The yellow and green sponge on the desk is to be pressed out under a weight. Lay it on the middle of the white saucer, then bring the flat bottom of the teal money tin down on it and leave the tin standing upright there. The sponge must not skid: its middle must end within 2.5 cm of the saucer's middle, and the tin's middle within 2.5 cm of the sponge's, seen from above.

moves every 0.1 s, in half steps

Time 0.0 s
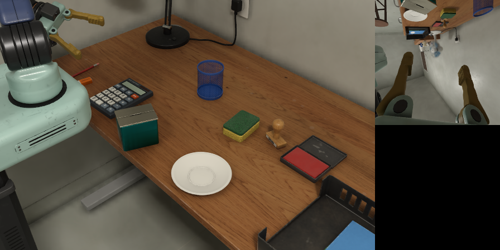C539 R437628494590530468542463583100e399577478

hold
R500504500
R500514500e500514500
R500528500e500530500
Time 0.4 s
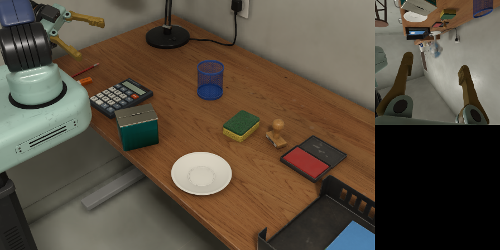C539 R437630494590529468542463583100e399578479

R500542500e500542500
R500552500e499548502
R501552498e499548502
R501544498e500544500
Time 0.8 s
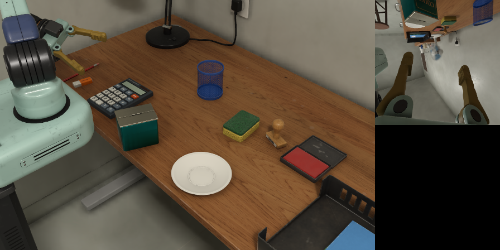C539 R437641494590529468542463583100e399588479

R500544500e500544500
R500544500e500544500
R500544500e500544500
R500540500e501542498
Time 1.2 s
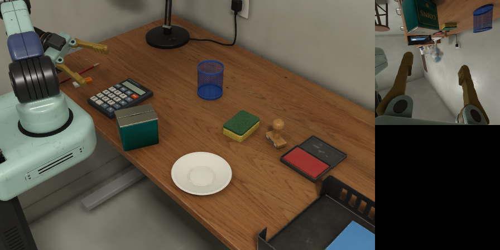C539 R437651494590529468542463583100e399597479

R500544500e500544500
R501544498e500544500
R501542498e500542500
R500532500e501536498
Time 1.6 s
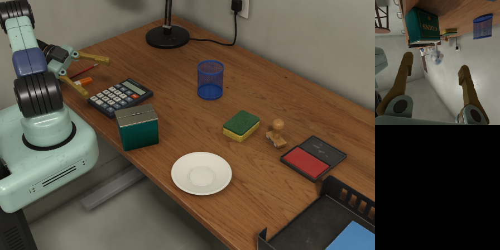C539 R437659494590529468542463583100e399606479

R500520500e503524497
hold
hold
hold
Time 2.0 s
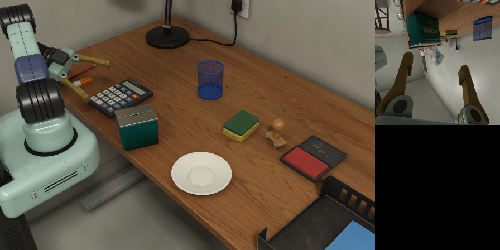C539 R437661494590530468542463583100e399609478

hold
hold
R514490499506508505486
R529482496514514511500
R542478493520520514500
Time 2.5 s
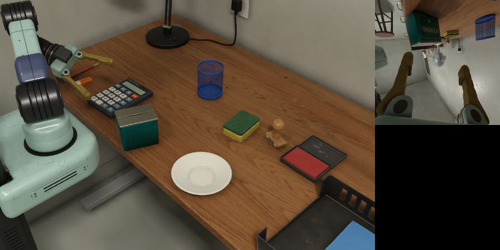C539 R440659493587535465548461579100e403606478

R549480491521522515500
R552484490521522515500
R553490489523522513500
R553496489524522515500
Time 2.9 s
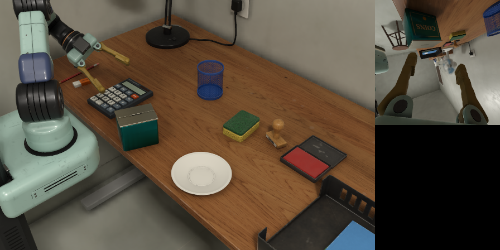C539 R451656491576550458564455562086e413597475

R556502489524522515500
R556506489524522515500
R557510490524522515500
R557512490524522515500
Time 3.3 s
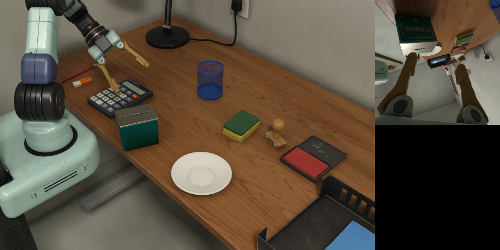C539 R463657489562566457578454542086e423592470

R557516490526520513500
R556516491527520511500
R556518491527520511500
R558518493527520511500
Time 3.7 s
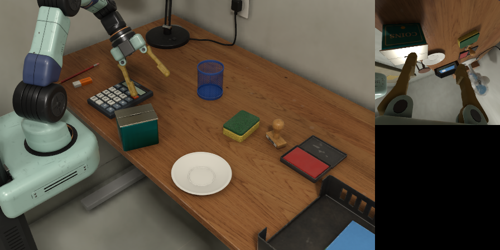C539 R474660486549579462587456520086e431590466

R558520493527520511500
R558520493528518510500
R558520493528518510500
R556518494529518508500
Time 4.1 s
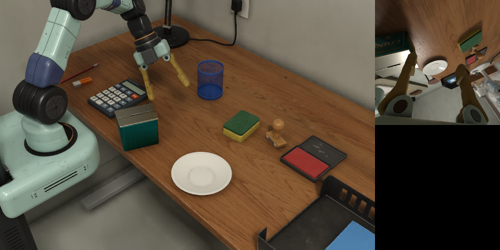C539 R486664485537589472592462499086e439590462

R556520494529518508500
R556520494531518507500
R558520495531518507500
R558520495532518505500
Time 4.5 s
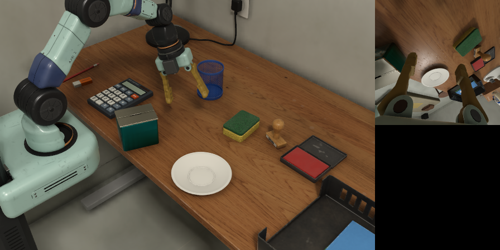C539 R498668483528595488593470478086e447592458

R556520494530518504500
R558520493532518502500
R558520495533518501500
R558520495531518500500
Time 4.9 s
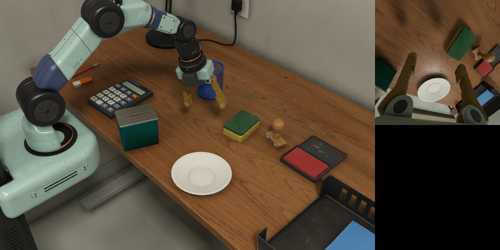C539 R510672482525596507589479460086e455596454

R558518495531518500500
R556518494533518498500
R556518494531518497500
R555516496529518496500
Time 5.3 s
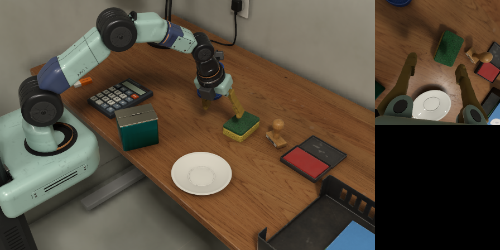C539 R522676480528593525583490445086e462601449

R551514498528518494500
R539512496519514495500
R527508496514510496500
R514504499
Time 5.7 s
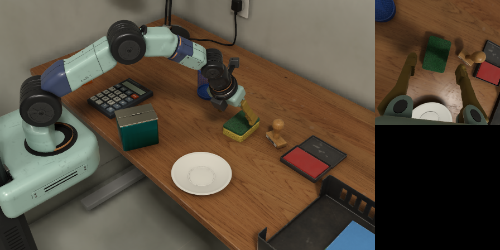C539 R531678479534587535576496436086e466606446

hold
hold
hold
R503510503
R506520508
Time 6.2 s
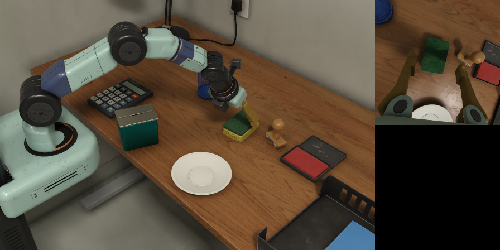C539 R532679479535587536576496435086e467607446

R513536516
R518548520
R519550521
R516544518501502498468
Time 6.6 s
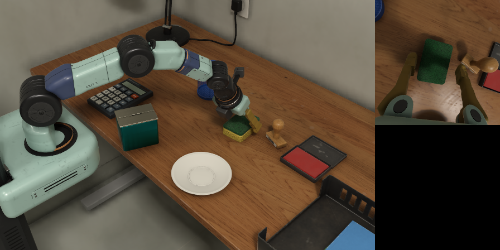C539 R535688483534587536576497435086e470616448

R511534514
R507522511500500500500
hold
R502502501
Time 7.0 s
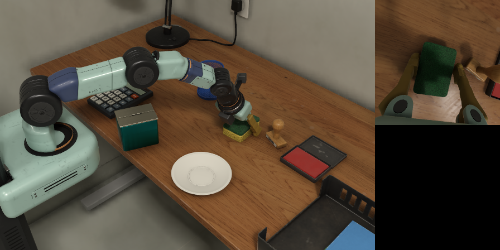C539 R537693485535587536576497435062e471623450

hold
hold
hold
hold
R497482495
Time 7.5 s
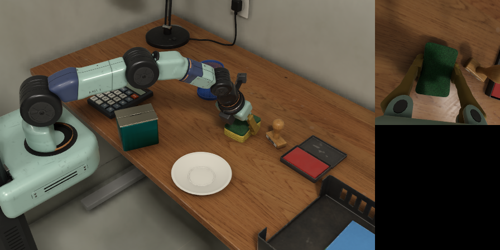C539 R537693485535587536576497435056e471623450

R491464485501500498500
R480454468
R468454448499498502500
R459462433
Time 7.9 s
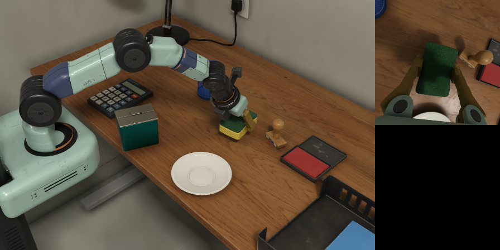C539 R533685479535586536576496435056e468610446

R452474425
R448484419
R444490411
R442498406500502500500
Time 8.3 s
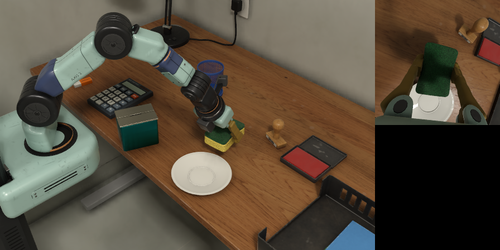C539 R521680460535586536576496435056e462597437

R441504408500504503500
R444510413499506502500
R451514421499506502500
R462516438499506502500
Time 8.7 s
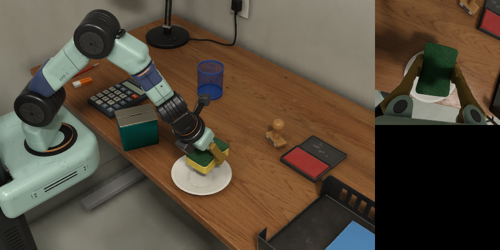C539 R510682443537586535573497432056e456592428

R475514461
R487508481
hold
hold
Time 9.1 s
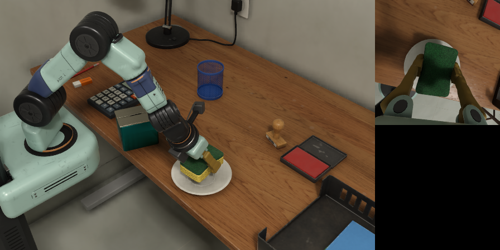C539 R507683439537586535573497431056e455591425

R500502500
hold
hold
R500506500
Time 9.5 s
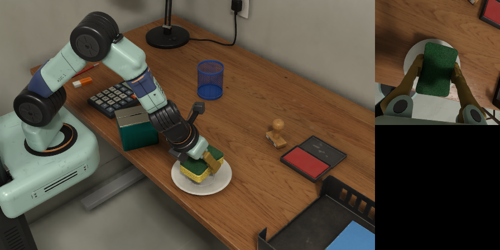C539 R507683439537586534573497431056e456592425

R500514500
R500524500
R500528500500500500529
R500524500
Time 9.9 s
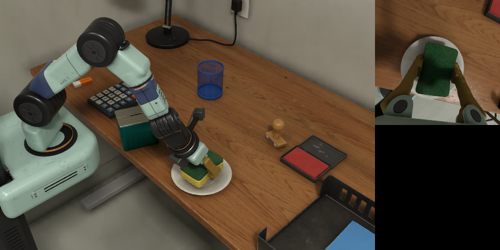C539 R507688439536586535573497432056e458594424

R500518500
hold
hold
hold
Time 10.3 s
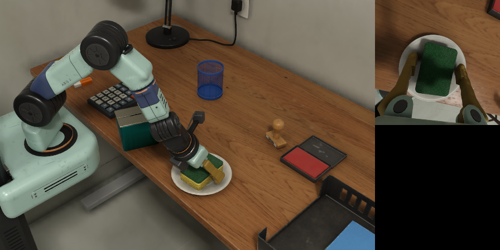C539 R507690439537586534573497432085e460596424

hold
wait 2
R497478500
R495454503499502502500
R484434510499504504500
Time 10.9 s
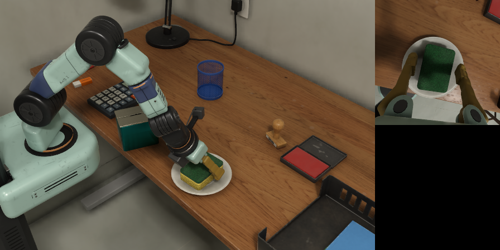C539 R507685439536587534572497431085e456592425

R474426520498506506516
R462430528497510510500
R454442535497514513500
R447456537496514515500
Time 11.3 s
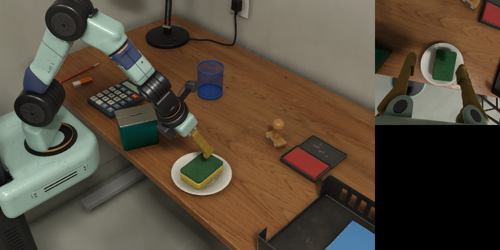C539 R500672444534589530568499427089e443583431

R444468540496514515500
R442476543496516515500
R439482543496516515500
R440488542494516513500
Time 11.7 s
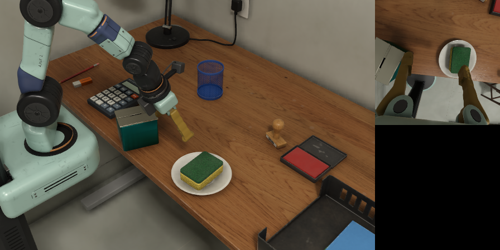C539 R487665453528593522558502419100e431579434

R440494542496516512500
R442498543496516512500
R442500543494518511500
R442504543495518509500
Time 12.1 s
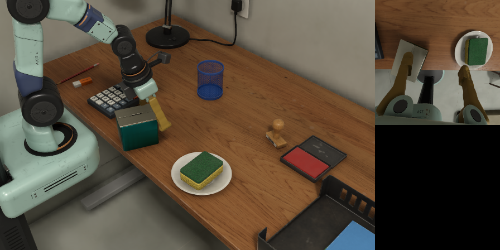C539 R475664462523596515547502412100e424578435

R442506543495516506500
R444510540496516505500
R450510536497514503500
R459508528500512503500
